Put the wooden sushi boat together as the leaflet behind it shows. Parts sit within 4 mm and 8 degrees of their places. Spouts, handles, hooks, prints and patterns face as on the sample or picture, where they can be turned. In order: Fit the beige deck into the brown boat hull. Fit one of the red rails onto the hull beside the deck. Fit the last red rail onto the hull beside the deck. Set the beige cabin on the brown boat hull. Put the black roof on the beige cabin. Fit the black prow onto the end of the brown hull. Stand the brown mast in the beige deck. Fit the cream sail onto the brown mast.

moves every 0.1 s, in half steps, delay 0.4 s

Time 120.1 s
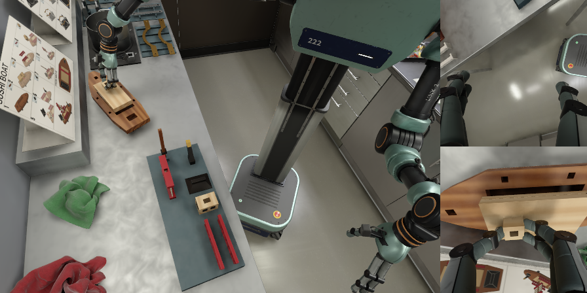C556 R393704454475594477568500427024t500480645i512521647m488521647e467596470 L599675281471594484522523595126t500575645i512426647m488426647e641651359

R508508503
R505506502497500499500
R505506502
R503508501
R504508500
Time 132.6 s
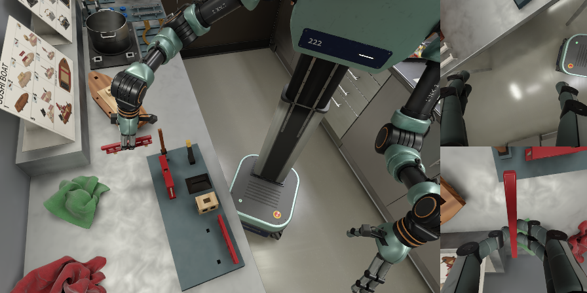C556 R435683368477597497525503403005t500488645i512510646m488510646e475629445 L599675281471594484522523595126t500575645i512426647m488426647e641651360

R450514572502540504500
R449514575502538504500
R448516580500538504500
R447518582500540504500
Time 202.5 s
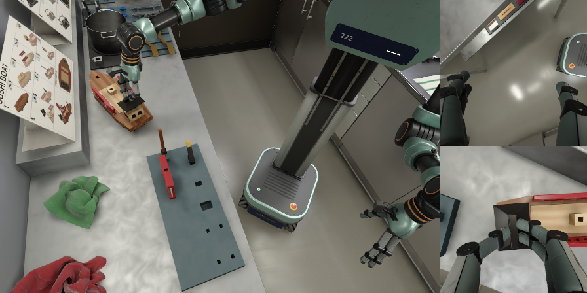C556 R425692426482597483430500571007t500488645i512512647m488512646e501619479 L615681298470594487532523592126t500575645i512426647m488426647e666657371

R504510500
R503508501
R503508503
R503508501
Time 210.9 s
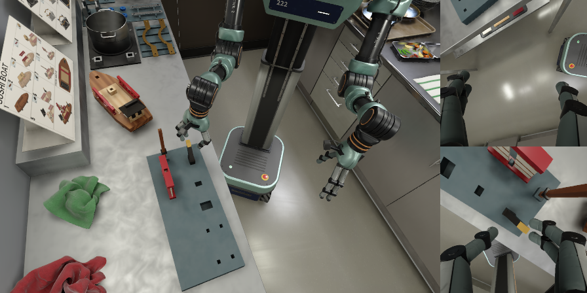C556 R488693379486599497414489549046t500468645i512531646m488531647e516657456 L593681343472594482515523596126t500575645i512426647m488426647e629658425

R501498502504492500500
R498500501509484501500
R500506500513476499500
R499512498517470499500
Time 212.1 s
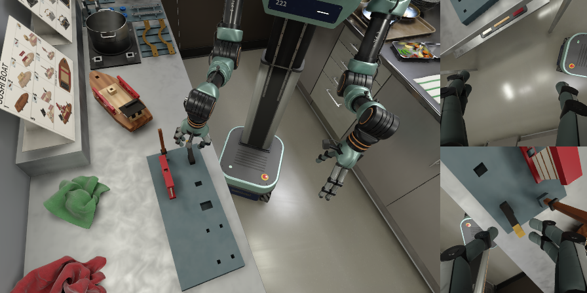C556 R487698379486598512402485512046t500468645i512531646m488531647e515653449 L593681344472594482515523596126t500575645i512426647m488426647e629658425

R500516500519468492500
R501516502516468491500
R501516502514474492500
R501514502510480494500
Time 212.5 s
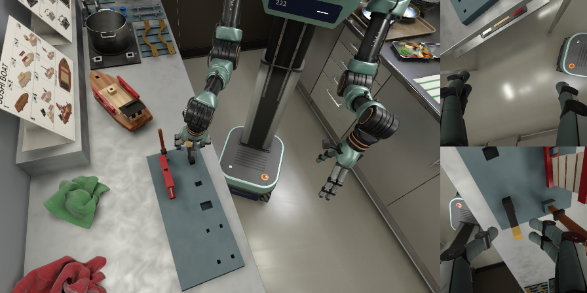C556 R487701379487597521401489489046t500468645i512531646m488531647e513650444 L593681344472594482515523596126t500575645i512426647m488426647e629658425

R500508500506488498500
R501502502502496499500
hold
hold
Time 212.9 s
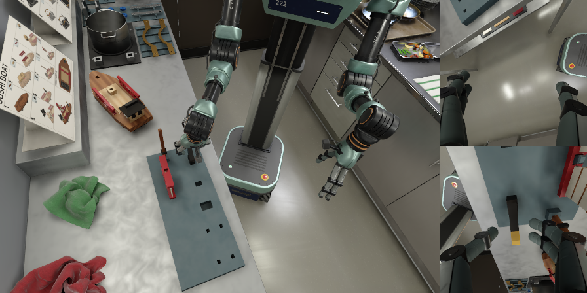C556 R487705379487594531406498466046t500468645i512531646m488531647e512646440 L593681344472594482515523596126t500575645i512426647m488426647e629658425

R500508504t500504500i500496500m500496500
R498520505i500495500m500495500
R497528503499502498500t500504500m500495500
R499530503t500504500i500495500m500495500
R499530503t500504500i500495500m500495500
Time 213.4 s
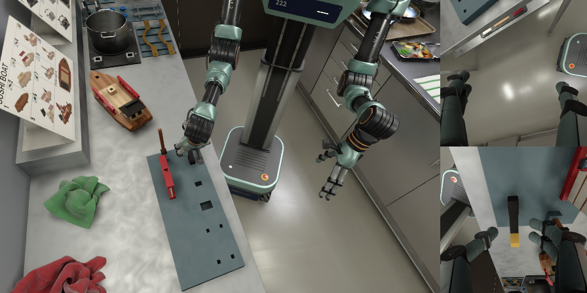C556 R487706379487594532407500463046t500468645i512531646m488531647e512645438 L593681344472594482515523596126t500575645i512426647m488426647e629658425

R502528504t500504500i500495500m500495500
R501518502t500504500i500495500m500495500
R501512502t500504500i500495500m500495500
Rt500504500i500495500m500495500
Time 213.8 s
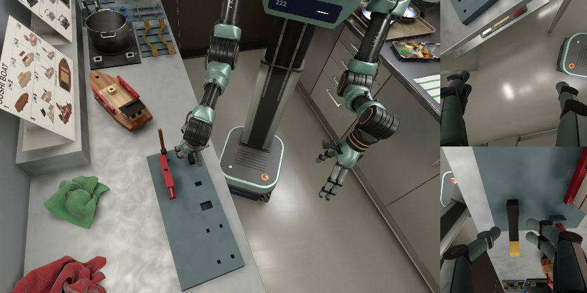C556 R487711379488594532407500463037t500472645i512526646m488526647e511645438 L593681344472594482515523596126t500575645i512426647m488426647e629658425

Rt500504500i500495500m500495500
Rt500504500i500495500m500495500
Rt500504500i500495500m500495500
Rt500504500i500495500m500495500
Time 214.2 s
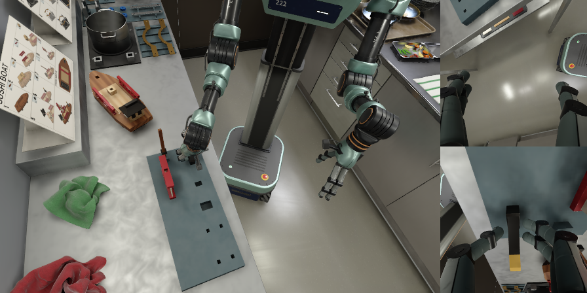C556 R487716379488594532407500463027t500477645i512521646m488520647e511644437 L593681344472594482515523596126t500575645i512426647m488426647e629658425

Rt500504500i500495500m500495500
Rt500499500i500499500m500499500
Rt500510496i500492497m500492497
Rt500521490i500484492m500484492
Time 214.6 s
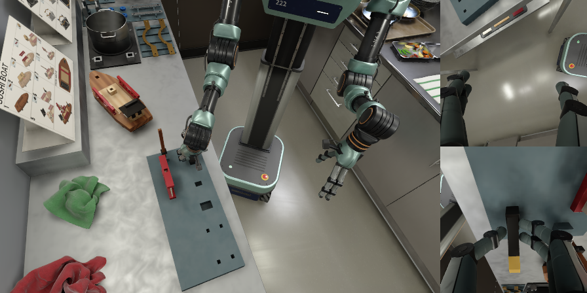C556 R487716379488594532407500463017t500481645i512515646m488515647e511644437 L593681344472594482515523596126t500575645i512426647m488426647e629658425

Rt500529484i500479489m500478489
Rt500527485
R502490504i500479490
R502482504t500526486
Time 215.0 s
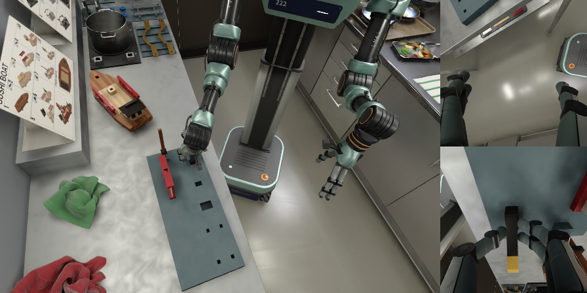C556 R487716379488594532407500463014t500482646i512513647m488513647e511644437 L593681344472594482515523596126t500575645i512426647m488426647e629658425

R502472504
R500466504
R495462515499498503500
R487462531498498505500
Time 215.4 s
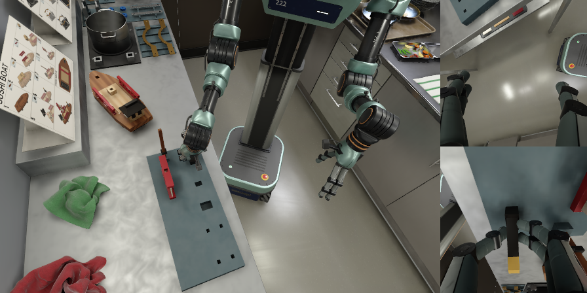C556 R487716379488594532407500463010t500484644i512512646m488512646e511644437 L593681344472594482515523596126t500575645i512426647m488426647e629658425

R471458551494496511500
R457456565492494516500
R443456573489492522500
R431456574485492526500
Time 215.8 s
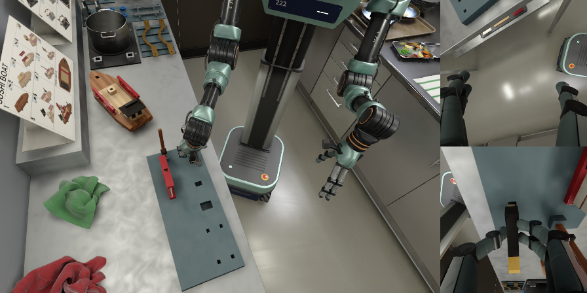C556 R486710380487594531407500463010t500485644i512512646m488512646e512646439 L593681344472594482515523596126t500575645i512426647m488426647e629658425

R422458569484490530500
R419462561485490532500
R415464556485490532500
R409466552483488533500
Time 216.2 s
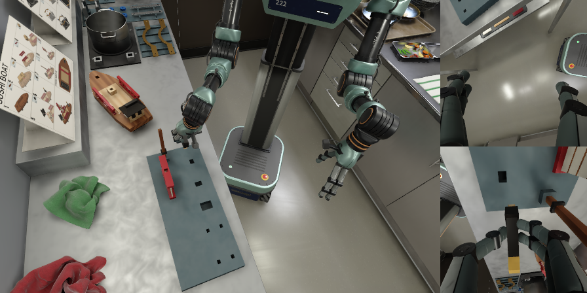C556 R478702391476594525409488460010t500485644i512512646m488512646e513656453 L593681344472594482515523596126t500575645i512426647m488426647e629658425

R408468549485488532500
R407472547489488531500
R406474545491490525500
R401476543492490523500
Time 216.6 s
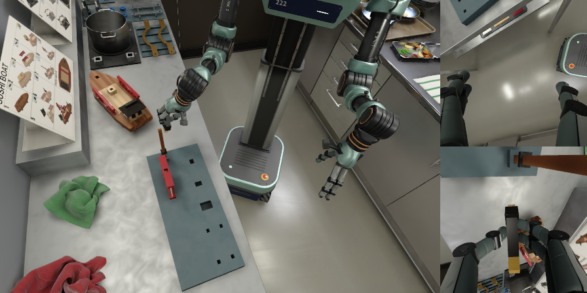C556 R461694404455589512417464456010t500485644i512512646m488512646e508662472 L593681344472594482515523596126t500575645i512426647m488426647e629658425

R398478542495490519500
R398482542500490515500
R398484542504490509500
R400486541506492504500
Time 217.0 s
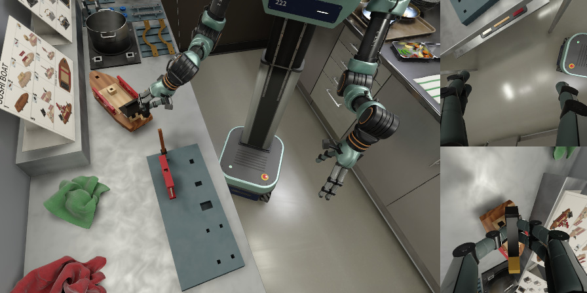C556 R442688413437578500431444454010t500485644i512512646m488512646e494661489 L593681344472594482515523596126t500575645i512426647m488426647e629657425

R400488545508492499500
R402490546510494494500
R402494551514494488500
R406498551517494484500
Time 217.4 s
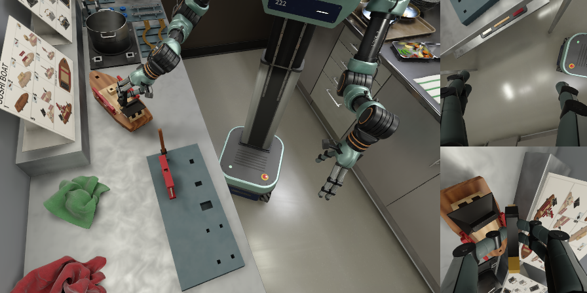C556 R420684421430571494441437450010t500485644i512512646m488512646e472649503 L593681344472594482515523596126t500575645i512426647m488426647e629657425

R408502559518494482500
R413506566519496477500
R420512574519496473500
R429518579521498472500
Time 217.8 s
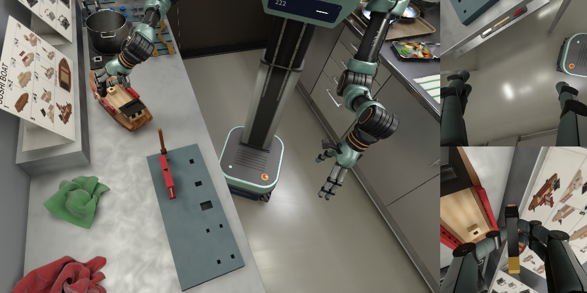C556 R402683429432573495441441444010t500485644i512512646m488512646e455628510 L592681344472594482515523596126t500575645i512426647m488426647e629657425

R441524587521498472500
R453530591520498470500
R468534595518500471500
R483538596517502473500
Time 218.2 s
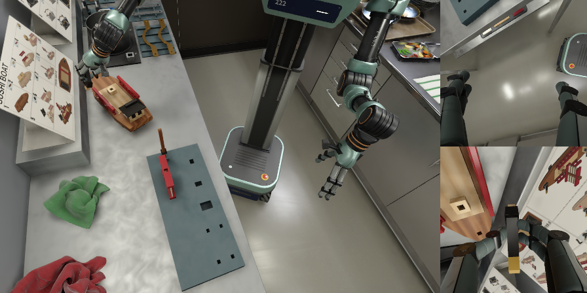C556 R381685443445584505435461434010t500485644i512512646m488512646e447614510 L593681344473594482515523596126t500575645i512426647m488426647e629657425

R493536587513502479500
R501532577511500485500
R504524557507500491500
R507518538
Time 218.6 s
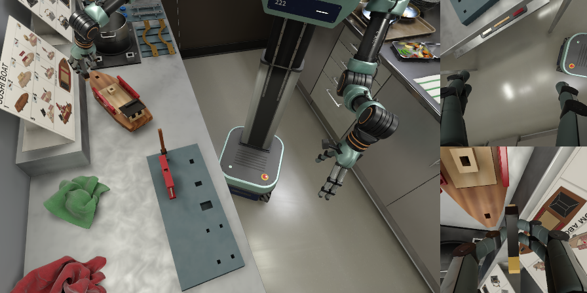C556 R371692462464592517430485430010t500485644i512512646m488512646e447616506 L592681344473594482515523596126t500575645i512426647m488426647e629657425

R505508517
R505500507
hold
hold
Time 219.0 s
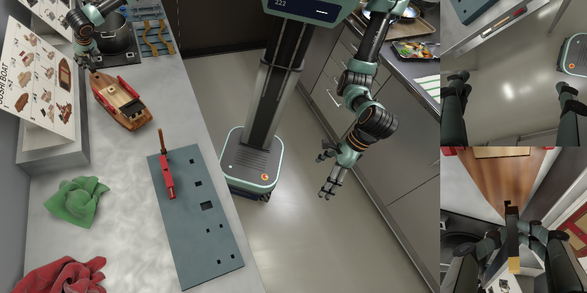C556 R370699477475594524429499430010t500485644i512512646m488512646e448618505 L592681344473594482515523596126t500575645i512426647m488426647e629657425

hold
hold
hold
hold
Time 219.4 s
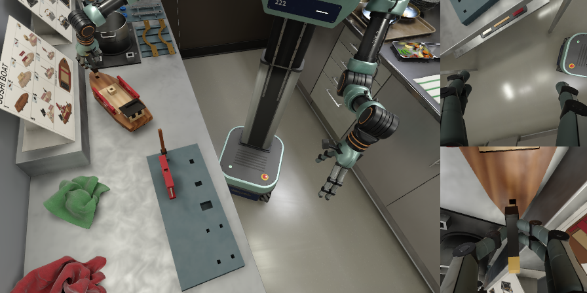C556 R370701480476594524429500430010t500485644i512512646m488512646e448619505 L593681344473594482515523596126t500575645i512426647m488426647e629657425

R504494500
Rt500526487m500478489
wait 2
R503502503498498501500
R503508501496494502500
R503512501
R503512501
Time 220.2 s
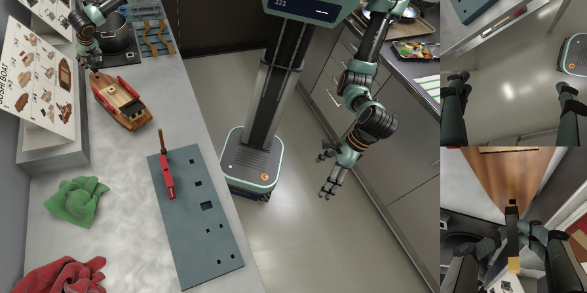C556 R371701480476594524429500430010t500485644i512512646m488512646e448618506 L593681344473594482515523596126t500575645i512426647m488426647e629657425

R504512500
R504510500
R503510503
R503508503
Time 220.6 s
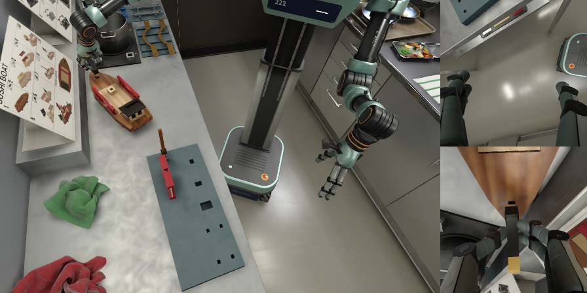C556 R370703479475594522431498428010t500485644i512512646m488512646e448619506 L593681344473594482515523596126t500575645i512426647m488426647e629657425

R504510500
R504514500
R505520502
R504522500
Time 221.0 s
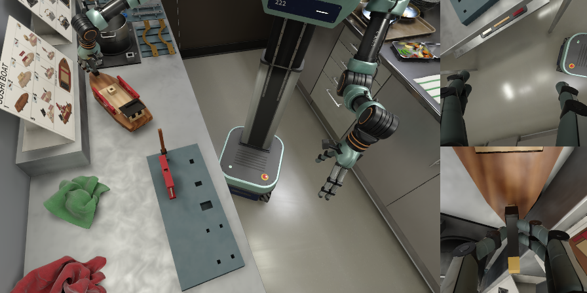C556 R370706480475594522431499428010t500485644i512512646m488512646e449621504 L593681344473594482515523596126t500575645i512426647m488426647e629657425

R503524501
R503526501
R503520501
hold
